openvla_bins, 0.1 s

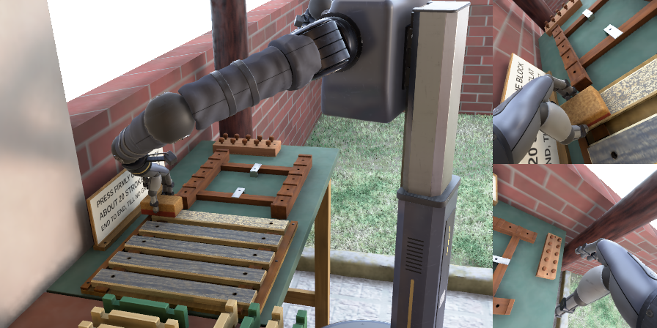R 133 -292 1703, 5 92 39, -83 -17 53, 96, tips 15 -12 123, 21 106 124, 4 106 125, -13 107 122, -28 104 102. L -226 102 1444, 5 92 39, -29 39 -87, 48, tips 15 -14 124, 24 -77 125, 6 -77 125, -10 -43 56, -22 -42 51. Base. Camera 691, -5 -92 -39

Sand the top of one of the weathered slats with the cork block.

128 128 128 128 128 128 255 128 128 128 128 128 128 128 128 128 128 128 128 128 128 128 160 130 118 128 128 128 88 128 128 128 128 128 128 128 128 128 128 128 128 128 128 128 128 128 128
